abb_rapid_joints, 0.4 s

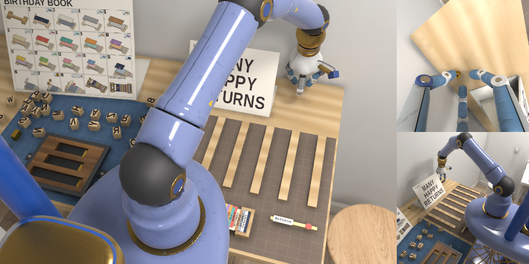R joints 15 59 -10 73 15 44 -150, 622 -206 48, 11 0 -99, -49 87 -5, 30, tips 0 -23 146, 20 11 147, -20 11 146. Torso joints 579. Base. Camera -248 -218 896, 58 24 -78, 30 -95 -7
MoveAbsJ [15.4,58.9,-9.7,72.7,15.2,43.8,-150.4], vmax, fine, tool0;
g_MoveTo 29.8;
Set_thumb [0.0,-22.8,146.4];
Set_index [19.9,11.4,146.8];
Set_middle [-20.1,11.2,146.5];
Set_torso [578.5];
Set_base [0.0,0.0,0.0];

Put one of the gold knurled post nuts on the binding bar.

MoveAbsJ [15.8,59.6,-8.2,73.3,16.2,39.0,-151.1], vmax, fine, tool0;
g_MoveTo 30.5;
Set_index [20.2,11.5,146.9];
Set_middle [-20.4,11.3,146.6];
Set_base [0.1,0.0,0.0];
